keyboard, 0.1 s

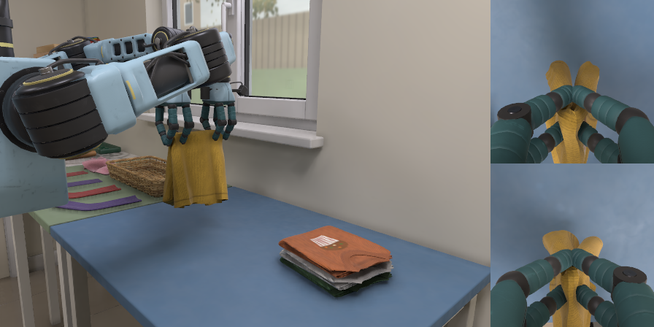R -68 138 1024, 0 100 0, 66 1 -75, 0, tips 18 -5 131, 19 5 132, -19 9 130, -19 -10 130. L -170 137 936, 0 100 0, -66 0 75, 0, tips 19 5 131, 19 -4 132, -19 -11 130, -19 9 130. Base. Camera 392, 0 21 98, 100 -1 0

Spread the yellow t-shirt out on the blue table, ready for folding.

R> d2 r3 s3 e2 L> a1 r3 w1 e2
